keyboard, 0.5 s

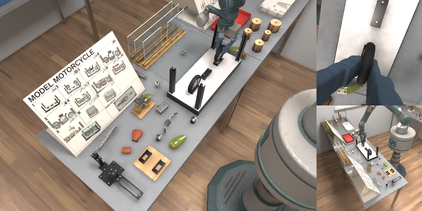R 262 830 853, 0 100 0, -78 0 62, 15. Base. Camera 1706, -2 83 55, 100 2 0

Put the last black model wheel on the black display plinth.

> d1 f18 s1 x7
